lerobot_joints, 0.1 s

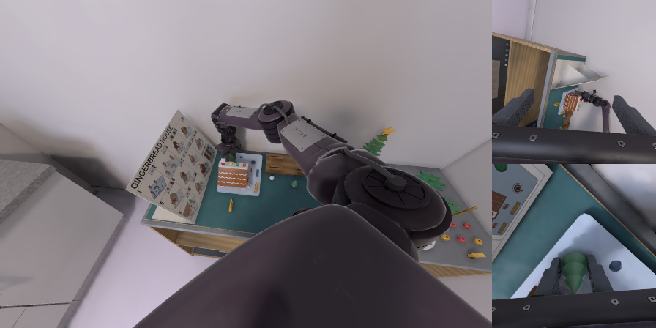R joints 76 25 -109 36 -65 12 -75, 606 -327 38, 0 0 -100, 0 -100 0, 35. L joints 105 146 -86 122 -72 48 138, 262 440 365, 66 -56 -50, 45 -23 86, 110. Torso joints 860. Base. Head -38 52. Camera 113 -45 714, 48 -38 -79, -61 -79 0
{"right_j1.pos": 75.9, "right_j2.pos": 25.5, "right_j3.pos": -108.6, "right_j4.pos": 35.8, "right_j5.pos": -64.6, "right_j6.pos": 11.7, "right_j7.pos": -75.2, "right_grip.pos": 32, "left_j1.pos": 105.1, "left_j2.pos": 146.0, "left_j3.pos": -86.4, "left_j4.pos": 122.2, "left_j5.pos": -72.1, "left_j6.pos": 47.6, "left_j7.pos": 137.5, "left_grip.pos": 100, "t1.pos": 860.4, "forward.pos": 0.0, "left.pos": 0.0, "turn_left.pos": 0.0, "pan.pos": -37.9, "tilt.pos": 52.0}

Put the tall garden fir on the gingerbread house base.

{"right_j1.pos": 75.9, "right_j2.pos": 25.3, "right_j3.pos": -108.6, "right_j4.pos": 35.6, "right_j5.pos": -64.7, "right_j6.pos": 11.8, "right_j7.pos": -75.2, "right_grip.pos": 46, "left_j1.pos": 105.1, "left_j2.pos": 145.9, "left_j3.pos": -86.4, "left_j4.pos": 122.2, "left_j5.pos": -72.1, "left_j6.pos": 47.6, "left_j7.pos": 137.5, "left_grip.pos": 100, "t1.pos": 860.4, "forward.pos": 0.0, "left.pos": -0.1, "turn_left.pos": 0.0, "pan.pos": -37.9, "tilt.pos": 52.0}
